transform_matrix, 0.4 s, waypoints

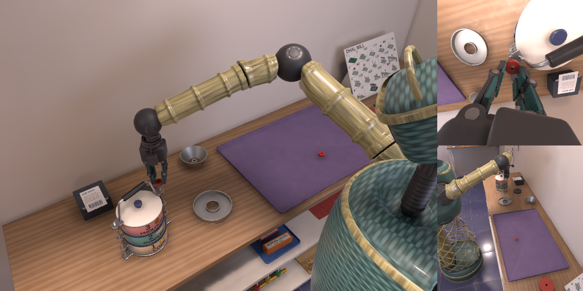R 747 201 237, -1 0 -100, 64 77 0, 25. Base. Camera -46 583 1087, 59 -49 -65, -65 -76 -3
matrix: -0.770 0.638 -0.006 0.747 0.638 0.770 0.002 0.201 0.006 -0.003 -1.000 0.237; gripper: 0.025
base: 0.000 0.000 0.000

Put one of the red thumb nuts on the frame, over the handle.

matrix: -0.694 0.720 -0.007 0.747 0.720 0.694 0.002 0.200 0.006 -0.004 -1.000 0.223; gripper: 0.002
base: 0.000 0.000 -0.001
